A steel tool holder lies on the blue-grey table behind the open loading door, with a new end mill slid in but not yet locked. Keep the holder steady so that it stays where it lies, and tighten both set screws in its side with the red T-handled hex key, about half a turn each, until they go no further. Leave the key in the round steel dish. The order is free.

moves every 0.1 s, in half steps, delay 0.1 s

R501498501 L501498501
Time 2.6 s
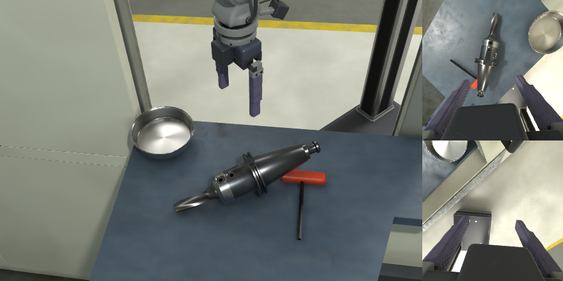C550 R469666509500600500441500581080e491604522 L502666412500600500441500581080e523604427

R510498488499508499500 L508498500497504500500
R524498464495520494500 L517498501493508501500
R542496434489536491500 L531496498484514504500
R559494404485552487500 L544494497479522504500
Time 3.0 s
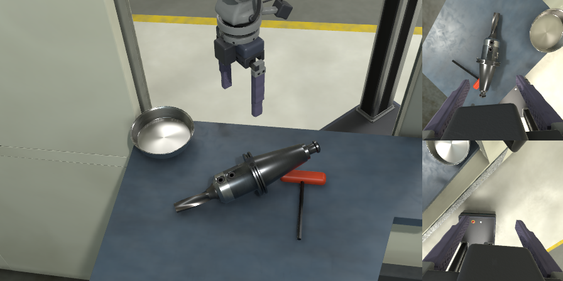C550 R473666502503600496452505588080e493604518 L505666412499600495446504584080e526604430

R571492379484566482500 L552490498473528503500
R578490361482574478460 L558486498469530502475
R581486356482578475460 L561482498467532503500
R583482351483580473460 L562478499466532502500
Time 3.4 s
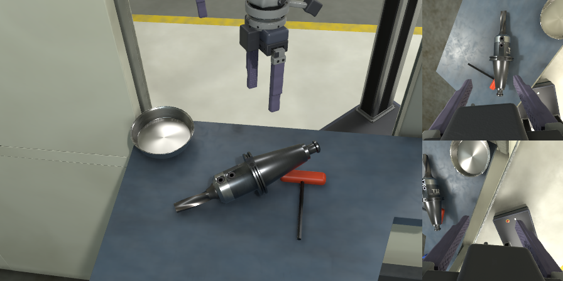C550 R488665476511598482500518598080e501604504 L516664411494597476463520591062e540604441

R580480351481582471500 L562474499466532502500
R577476348481582468460 L559472502467532500500
R574474351483580467460 L558470501467532500500
R572472348484580465460 L558466503466532499500
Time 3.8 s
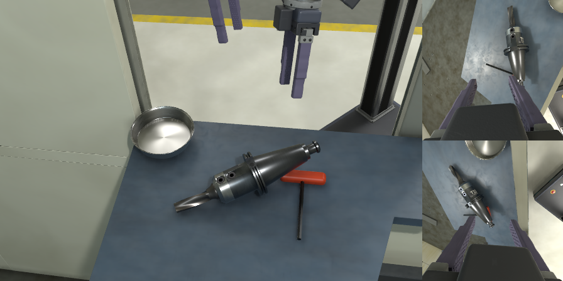C550 R503661445515592463556522580051e511604487 L528660411486589457484541590055e557604453

R572470348483580464500 L559462505466532499500
R570468347481582463500 L559460508466532496500
R569466348482582460500 L559458508466532496500
R567464350482580457500 L558456509466530496500
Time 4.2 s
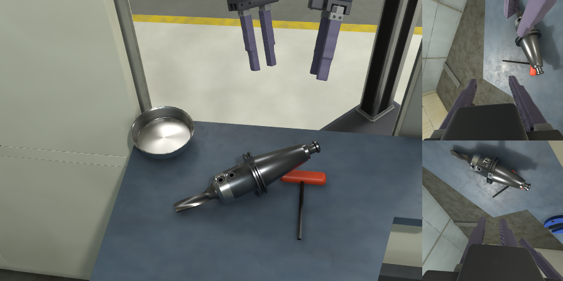C550 R517656415512583446593509535020e524604470 L539652412476578442504561579055e575604464

R557466365483572461500 L552458509469528496500
R546472388486560467500 L542464510475522496500
R534476416487544474500 L532470508480516499500
R523480440489532480500 L522478506485512498500
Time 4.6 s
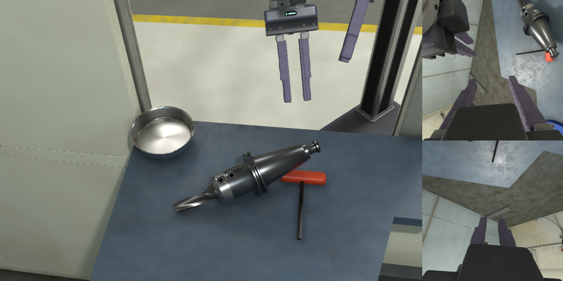C550 R528651391506575434599487493020e535604455 L549645414467567433517574565055e589604471

R513486464493520487500 L514486506490508498500
R505492485 L506492503
hold
hold
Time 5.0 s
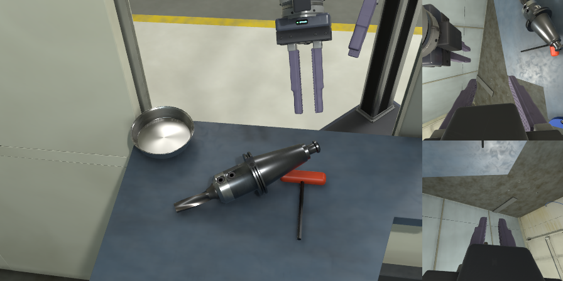C550 R529649386504573432597481485020e538604452 L550644414465564431520577561055e592604473

R500498503
hold
hold
L500498503
R500498503
hold
L500498503
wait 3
R500502503 L499502501
R500510503e501514501 L499510501e500514500
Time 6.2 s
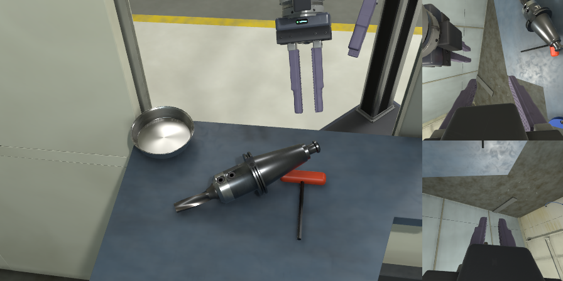C550 R529650387504573432597481485020e538604452 L550644414465564431520576561055e592604473

R500520503e501524501 L500522503e500524500
R500530500e503534500 L501532501e501534501
R500540500e501540499 L501540501e500540500
R500548500e500546497 L500548500e499546499
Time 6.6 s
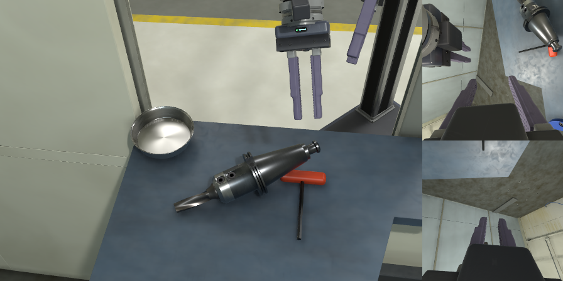C550 R529656387504573432597481485020e538610452 L550650414465564432520576561055e592610473

R500554503e502548496 L499554501e497548497
R500558503e502548493 L499558501e496548496
R500558503e502548496 L500558503e497548497
R500554500e501548499 L501552501e500548500
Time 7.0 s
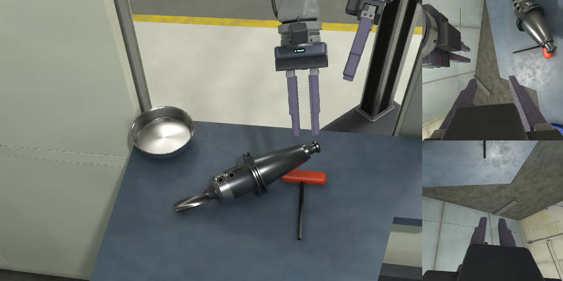C550 R529667387504574433597481485020e538620452 L550661414466565433520575563055e591620472

R500552500e501548499 L501552501e500548500
R501552501e501548499 L501552501e500548500
R500552503e501548501 L499552501e499548499
R500552503e501548501 L499552501e500548500
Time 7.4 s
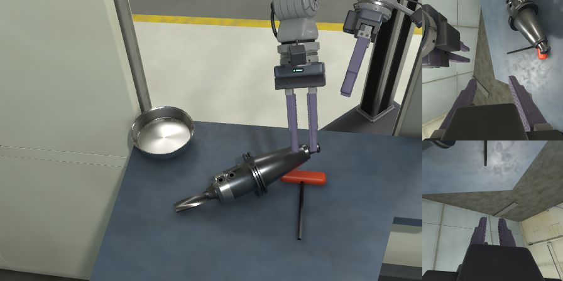C550 R529676387504574433597481485020e538630451 L550671414466565433520575563055e591630472

R499552501e500548500 L499552501e500548500
R499552501e501548499 L501552501e500548500
R499552501e501548499 L501552501e500548500
R501552501e501548499 L501552501e500548500
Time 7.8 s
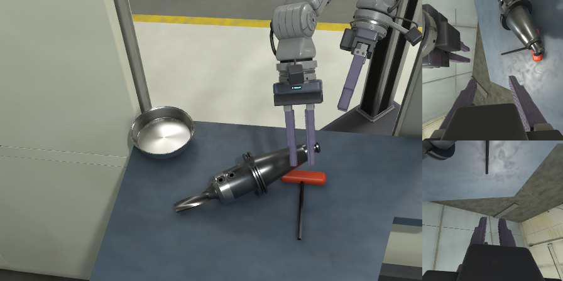C550 R529686387504574433597481485020e538640452 L550681414466565432520575562055e591640472

R501552501e501548499 L500552503e500548500
R501554501e501548499 L499554501e499548499
R499554501e501548499 L499552501e499548499
R499552501e500548500 L500550500e500548500
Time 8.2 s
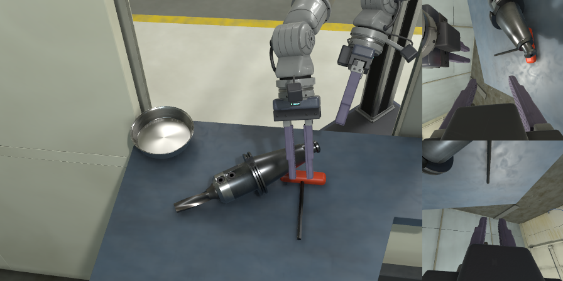C550 R529697387504574433597481485020e538650451 L550691414466565433521575563055e591650472

R499552501e501548501 L501552501e500548500
R500550503e501548501 L500552503e500548500
R501552501e501548499 L500552503e499548499
R501552501e501548499 L499552501e500548500
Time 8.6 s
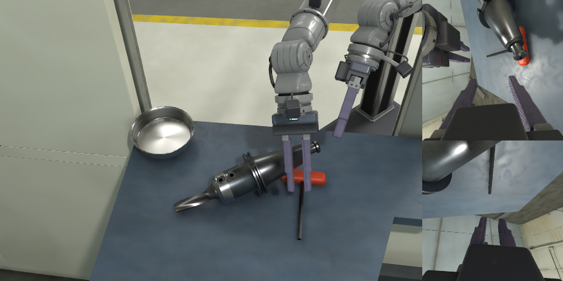C550 R529706387504574433597481485020e538660452 L550701414466565432520575562055e591660472

R500552500e501548499 L500552500e500548500
R499550501e501548501 L500550500e500548500
R499546501e501548504 L501544501e503548503
R500538503e501546507 L500538503e504546504
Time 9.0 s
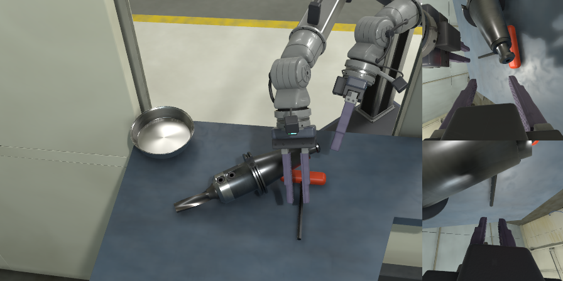C550 R529716387504574433597481485020e538670452 L550711414465565432520576562055e591670472

R501526501e501534504 L500528503e503534503
R501514501e503518503 L500516503e501518501
hold
R499500501
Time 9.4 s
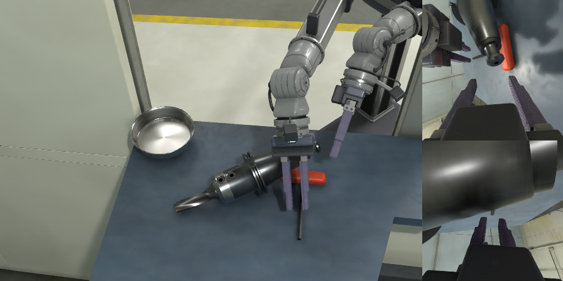C550 R529720387504573432597481485020e538675452 L550715414465564432520576561055e592675473

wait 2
R501498501
L500498500
R501502504503500500500
R503510509507498499500
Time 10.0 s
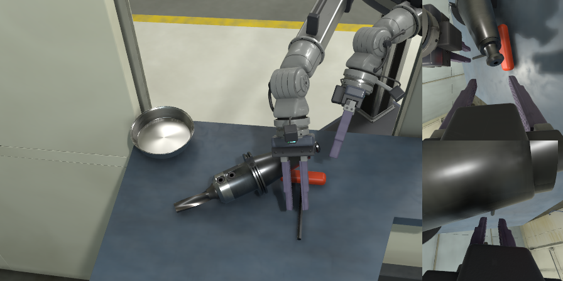C550 R529721387504573432597481485020e538674452 L550715414465564432520576561055e592674473

R507520513514498498500
R509526513520496495500
R509530513523494495500
R507530510526494495500
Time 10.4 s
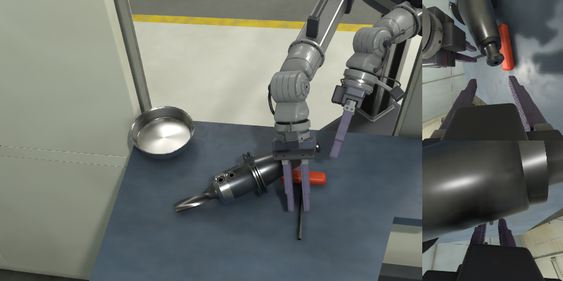C550 R531725389508581442597480485020e537674448 L550715414465564432520576561055e592674473

R505528509524496497500
R504522504521496496500
R503516503517498498481
R503512503513498499500
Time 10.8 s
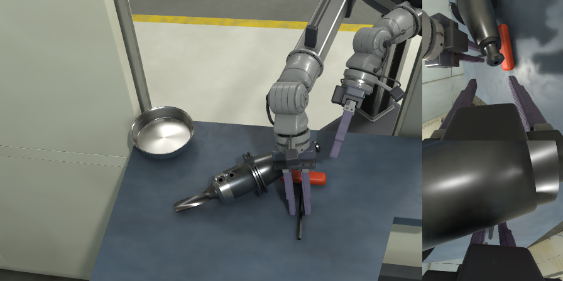C550 R532730390511589455597481485020e535674441 L550715414465564432520576561055e592674473

R503506503508498500500
hold
hold
hold
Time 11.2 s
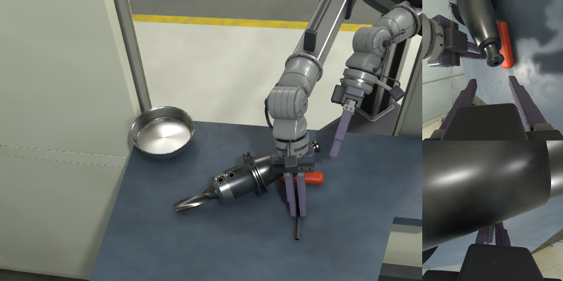C550 R531731390510590458597482484008e535674439 L550715414465564432520576561055e592674473

L500500500
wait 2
R516494491494496497500
R521486478486490497500
R525474463476484501500
R517464457469480505500
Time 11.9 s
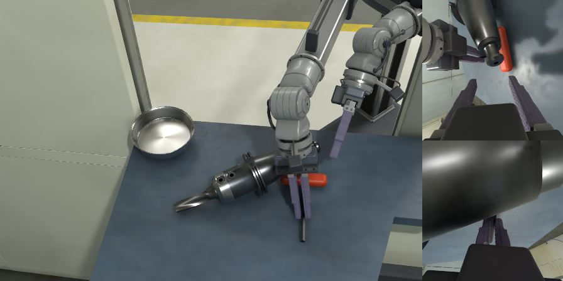C550 R534729386513587452598481492008e536674440 L550715414465564432520576562055e592674473

R513454452460472510500 L500496503
R503442448454466515500
R485436451450462528500
R466436461449458536500
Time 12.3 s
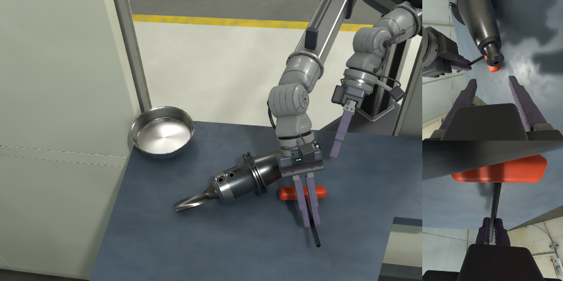C550 R535719376517571432598494518008e535674442 L550715414465564432520576561055e592674473

R449444474456456547500
R434452485460456554500
R427462497465456560500
R425472507472456561500
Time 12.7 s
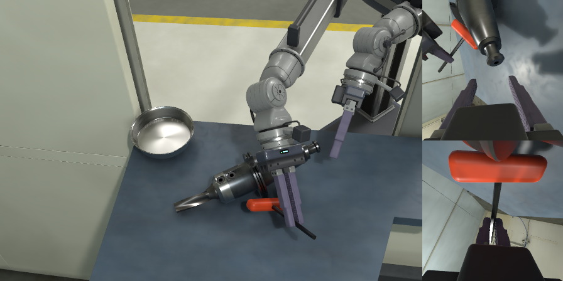C550 R522710372518556419583535543008e524674445 L550715414465564432520576561055e592674473

R426480514477456563500
R429486520478454564500
R434490526481454564500
R437492529481454564500
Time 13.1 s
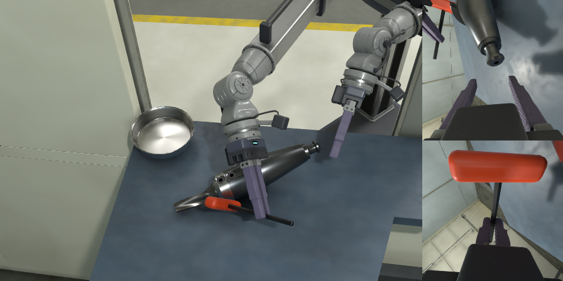C550 R508707376520552417544571555008e510674449 L550715414465564432520576561055e592674473

R444492531479452563500
R451492532479452563500
R458492534478452562500
R468492533478452562500 L499500501
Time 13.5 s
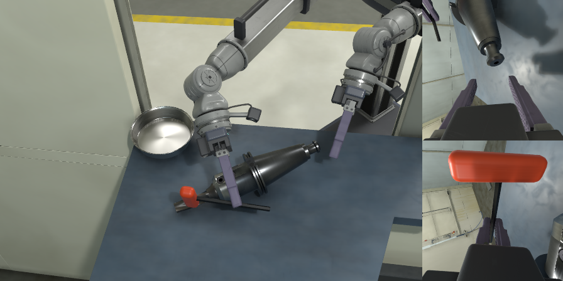C550 R498706382526549417492587549008e497674454 L550715414465564432520576561055e592674473

R473490533475452561500 L494502503504498504500
R483488532474452560500 L487506507511494512500
R489484532470452558500 L484514512519490518500
R496484528467454558500 L480518516526488522500
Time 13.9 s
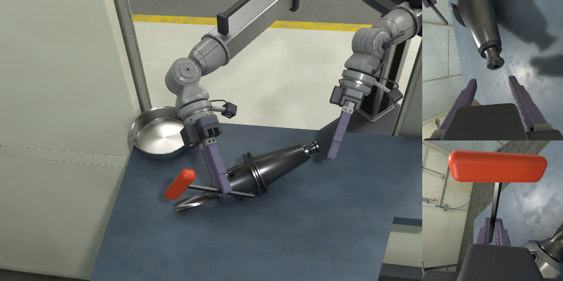C550 R494704388533547418444580522008e489674459 L548716415463567435513573567055e591674472

R500482527465454557500 L470514517529488528500
R505482528465456557500 L460506516527488532500
R505482528464456558500 L459496511524488532500
R505484531464456558500 L464490506517490527460
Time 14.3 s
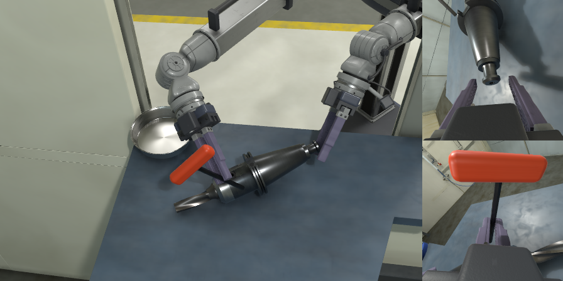C550 R494701393541541419416552484008e486675463 L541718418455569444493560580055e589675469

R499488534464456558500 L476488503511492520460
R495490535464458555500 L486490502508494514460
R490494534469462548500 L494494503
R489496529476470539500 L499496501503498503460
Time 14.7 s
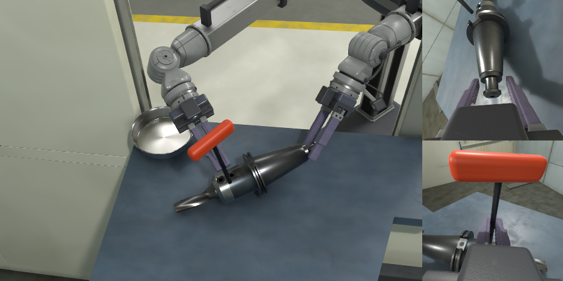C550 R493700400549539422414511451008e480675467 L537717418449567446482553583039e588675468

R489498524482478528500 L500498503500500500461
R492498518488486519500
R495498510495492510500
hold
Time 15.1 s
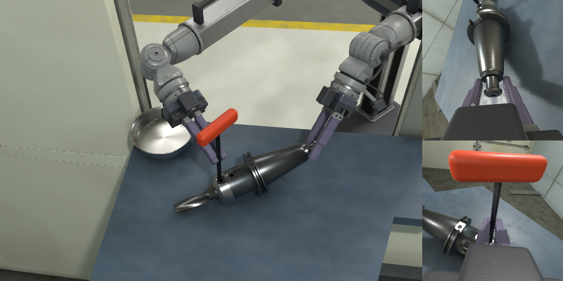C550 R492700403552540424419494441008e477675468 L538717418450568446482553583035e589675468

hold
hold
R503500500501500501500
R504504499503498503500
R504506499504498504500
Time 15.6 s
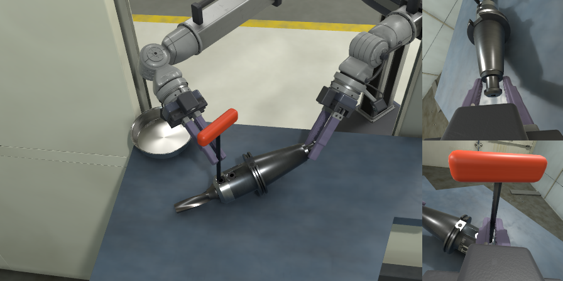C550 R492700403552541425420494440008e477675468 L538717418450568446482553583035e589675468

R503506500
R504502502
R507500504
R508500506
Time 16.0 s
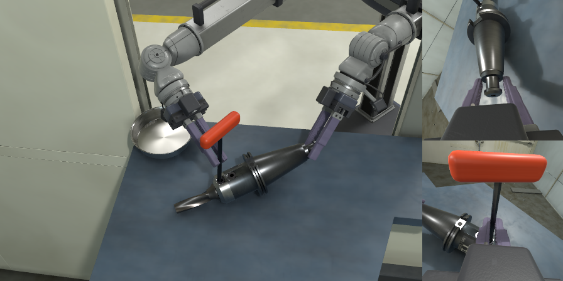C550 R492701403552542426420493440008e478675467 L538717418450568446482553583035e588675468

hold
R504502504504500499500
R504502502507500496500
R499504499512498489500
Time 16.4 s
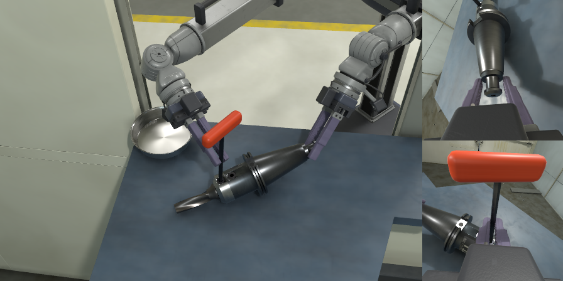C550 R493701403552542425420494441008e478675468 L538717418450568446482553583035e588675468

R496506496516498485500
R497506497515498489500
R500506500
hold
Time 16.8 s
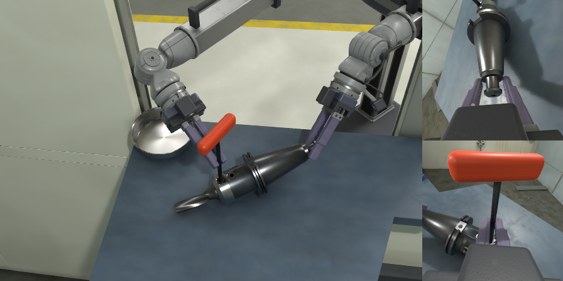C550 R492701402555542428420503440008e475675465 L538717418450568446482553583035e588675468

hold
R501496504499500501500
R501488507491500503500
R501486507490504507500
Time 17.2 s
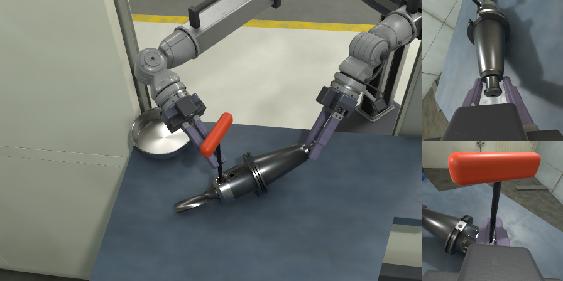C550 R492702402555542428420501440007e476675466 L538717418450568446482553583035e589675468

R501486507487506509500
R500492506491510508500
R500494503496510504500
hold
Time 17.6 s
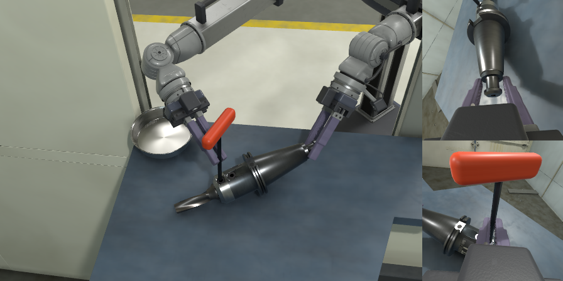C550 R492700403549540423417494444007e479675469 L538717418450568446482553583035e588675468

hold
R499498501
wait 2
R501500499501500501500
R503504494504500502500
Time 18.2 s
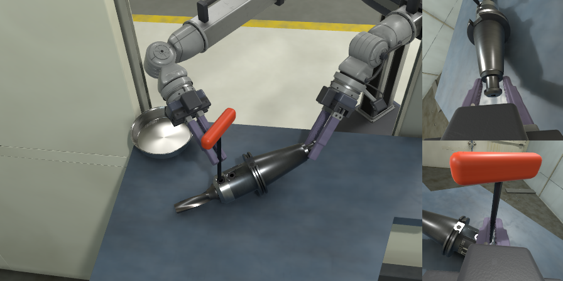C550 R492700403548540422416494446007e480675470 L538717418450568446482553583035e588675468

R504506496504500502500
R504506499504500502500
R506502503
R507502504501500501500
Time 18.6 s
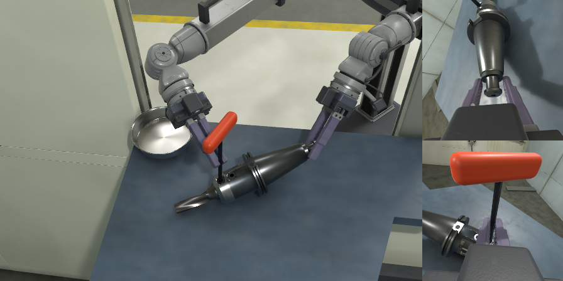C550 R492701402547542422416494446007e481675469 L538717418450568446482553583035e588675468

R510502505
R510502505
R508502503504498499500
R508504500507498496500
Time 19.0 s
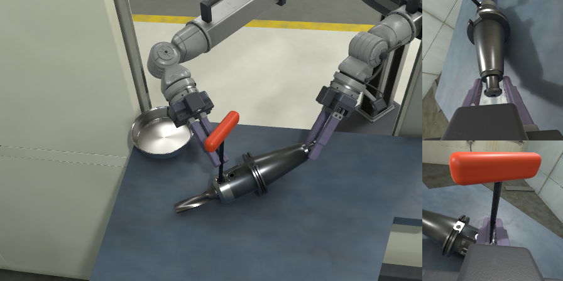C550 R493701403546542422416493446007e482675469 L538717418450568446482553583035e588675468

R503506497512498489500
R499508493518498484500
hold
R503508497
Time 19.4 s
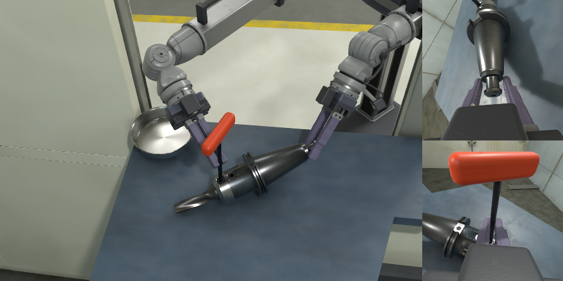C550 R492701402550542424416503446007e478675467 L538717418450568446482553583035e588675468

R506508500507498499500
hold
hold
R504500504500498503500
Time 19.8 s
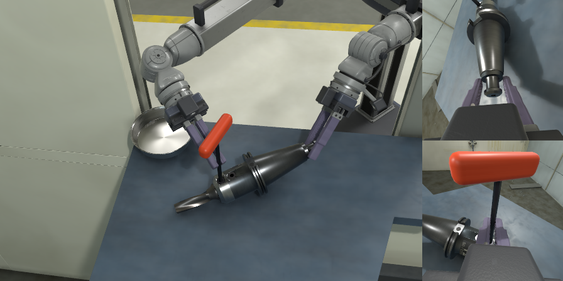C550 R492701402550542425416504446007e478675466 L538717418450568446482553583035e588675468

R503494506494500505500
R501492507491514508500
R498490507490528510500
R501490507494534508500
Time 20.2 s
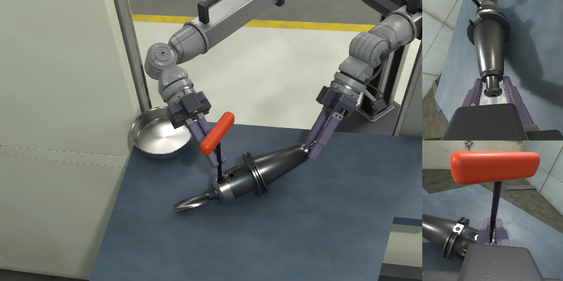C550 R492701402542541419412497453007e484675471 L538717418450567446482553583035e589675468

R498494504497534506500
R499496501499522501500
hold
R499496501
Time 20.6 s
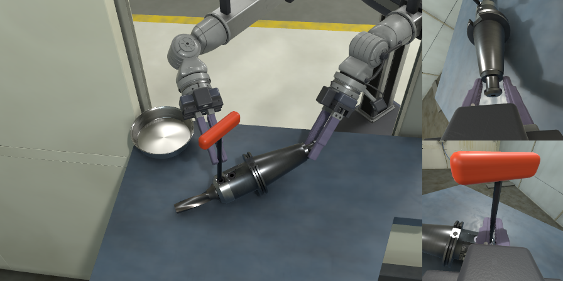C550 R492700403527541413405495468007e492675476 L538717418450568446482553583035e588675468

R500496503
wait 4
R501498501
hold
hold
R501496501
hold
R500498500
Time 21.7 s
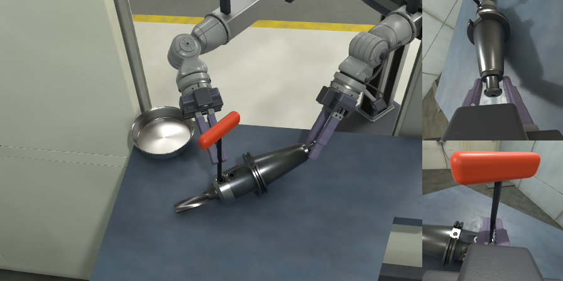C550 R492700403528540413406495468007e492675476 L538717418450568446482553583035e588675468

R500500500501500501500
R501502499
R501504499504500502500
R503504500
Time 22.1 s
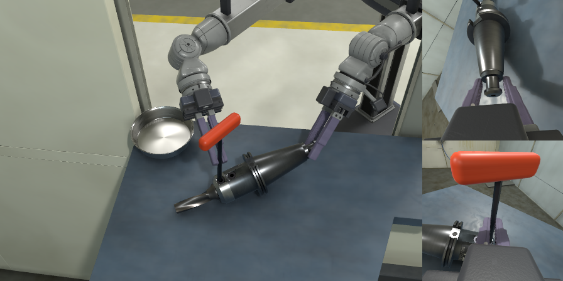C550 R492701402527542413406494468007e492675475 L538717418450568446482553583035e588675468

R506500503
R508498503
R508498503
R507500504501500499500
